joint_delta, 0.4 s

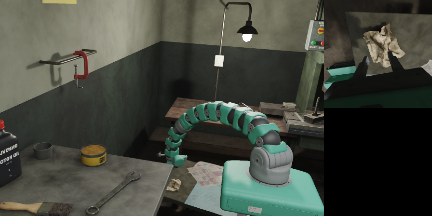R joints -39 30 -9 12 0 14 144, 435 499 498, 0 0 -100, 100 6 0, 54. Torso joints 234. Camera -1177 220 1526, 92 20 -33, 23 -97 5

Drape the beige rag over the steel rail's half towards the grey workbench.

R486488491519518487518484
